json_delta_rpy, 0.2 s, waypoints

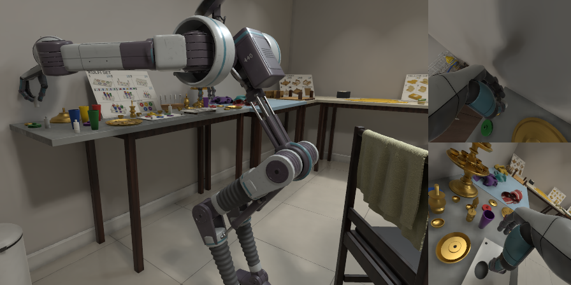R 631 -495 913, 0 -2 -100, -1 -100 2, 82, tips 21 7 153, 34 108 155, 9 110 155. L 956 423 945, 0 1 -100, -51 -86 -1, 10, tips 22 -44 152, 34 -73 154, 9 -76 154. Base. Camera -550 932 1047, 60 -77 -24, -79 -61 0

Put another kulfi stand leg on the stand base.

{"right": {"position": {"x": 0.3, "y": 0.1, "z": -0.1}, "thumb": {"thumb_x": -0.1, "thumb_y": 0.0, "thumb_z": 0.0}, "index": {"index_x": 0.0, "index_y": 0.2, "index_z": 0.0}, "middle": {"middle_x": 0.0, "middle_y": -0.2, "middle_z": 0.0}}, "left": {"position": {"x": -30.8, "y": -43.5, "z": 15.0}, "rotation": {"roll": -0.1, "pitch": 0.5, "yaw": -3.5}, "grip": 0.00, "thumb": {"thumb_x": 2.0, "thumb_y": -22.0, "thumb_z": -9.0}, "index": {"index_x": -2.0, "index_y": 11.0, "index_z": -4.0}, "middle": {"middle_x": -1.0, "middle_y": 13.0, "middle_z": -6.0}}, "base": {"forward": 0.0, "left": 0.1, "turn_left": 0.0}}
